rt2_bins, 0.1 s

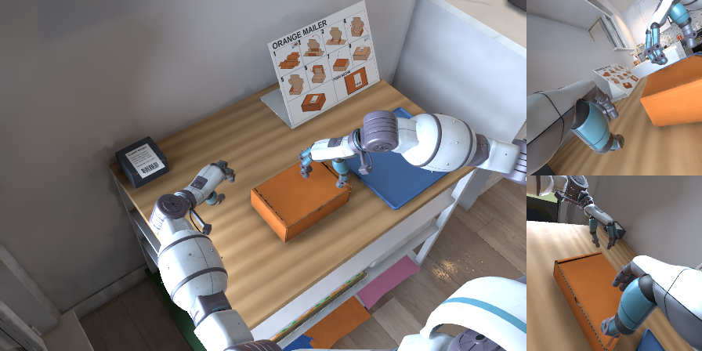R 646 -65 927, 0 -1 -100, 88 47 0, 78, tips 21 9 153, 30 107 154, 6 107 154. L 828 155 861, 18 -52 -84, -39 74 -54, 38, tips 21 -27 154, 30 -85 155, 6 -85 154. Base. Camera 102 579 1996, 48 -38 -79, -61 -80 1

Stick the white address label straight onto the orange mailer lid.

0 131 122 129 128 129 142 87 128 128 128 128 128 128 128 128 128 136 135 135 122 118 150 186 128 128 128 128 128 128 128 130 128 128 128 128
